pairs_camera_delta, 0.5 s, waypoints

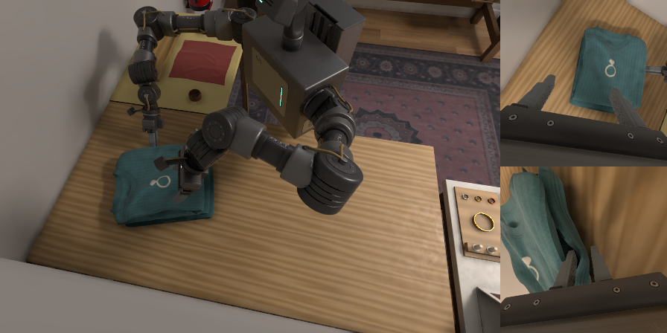R -394 -87 1156, -6 91 41, -6 -42 91, 24. L -203 47 787, -52 44 74, -11 -89 45, 90. Base. Camera 1016, -3 -46 -89

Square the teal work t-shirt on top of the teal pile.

R: position x=+0 y=+4 z=-3 grip=-17 | L: position x=+0 y=+0 z=+0 | base forward=+0 left=+0 turn_left=+0.0
